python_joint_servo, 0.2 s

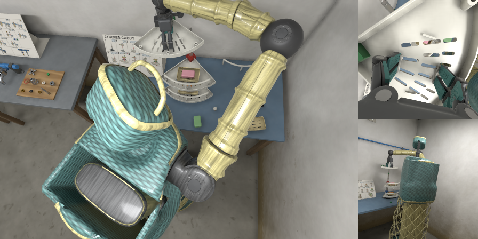R joints 120 5 82 98 119 81 -35, 567 248 529, -1 0 -100, -83 -55 0, 90. Torso joints 735. Base. Camera 19 -227 1297, 26 24 -94, 54 -84 -6
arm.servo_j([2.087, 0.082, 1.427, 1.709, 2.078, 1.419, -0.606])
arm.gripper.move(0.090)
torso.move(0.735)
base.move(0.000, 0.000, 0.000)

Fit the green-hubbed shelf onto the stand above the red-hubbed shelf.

arm.servo_j([2.089, 0.080, 1.427, 1.709, 2.077, 1.419, -0.605])
arm.gripper.move(0.075)
base.move(0.000, 0.000, -0.084)
